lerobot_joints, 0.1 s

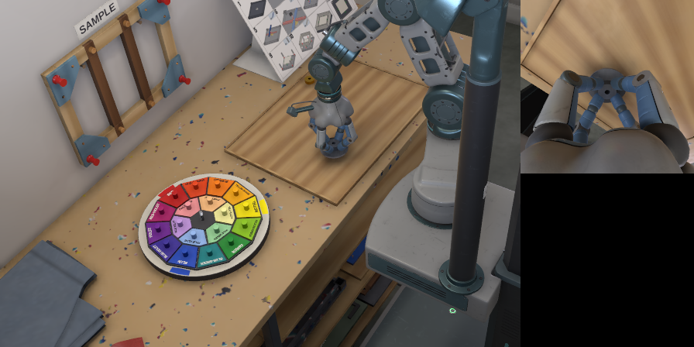R joints 69 -78 17 129 0 34 99, 416 -106 52, -1 0 -100, 1 -100 0, 23, tips 0 -21 156, 21 0 156, 0 21 156, -21 0 156. Torso joints 578. Base. Camera -376 1017 1388, 48 -50 -72, -80 -58 -13
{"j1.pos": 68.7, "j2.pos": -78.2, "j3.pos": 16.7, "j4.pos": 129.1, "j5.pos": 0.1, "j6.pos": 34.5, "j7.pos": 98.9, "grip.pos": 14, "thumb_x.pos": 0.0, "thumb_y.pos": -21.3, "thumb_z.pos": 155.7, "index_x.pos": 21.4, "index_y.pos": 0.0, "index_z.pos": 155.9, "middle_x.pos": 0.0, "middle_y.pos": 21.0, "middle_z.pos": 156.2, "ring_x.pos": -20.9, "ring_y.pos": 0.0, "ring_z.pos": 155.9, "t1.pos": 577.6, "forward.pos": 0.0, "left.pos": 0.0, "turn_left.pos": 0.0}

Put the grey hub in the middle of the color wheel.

{"j1.pos": 60.2, "j2.pos": -79.3, "j3.pos": 19.3, "j4.pos": 124.4, "j5.pos": -0.1, "j6.pos": 36.4, "j7.pos": 103.1, "grip.pos": 5, "thumb_x.pos": 0.0, "thumb_y.pos": 1.7, "thumb_z.pos": 142.7, "index_x.pos": -12.6, "index_y.pos": 0.0, "index_z.pos": 132.9, "middle_x.pos": 0.0, "middle_y.pos": -14.0, "middle_z.pos": 132.2, "ring_x.pos": 13.1, "ring_y.pos": 0.0, "ring_z.pos": 132.9, "t1.pos": 577.6, "forward.pos": 0.0, "left.pos": 0.0, "turn_left.pos": 0.0}
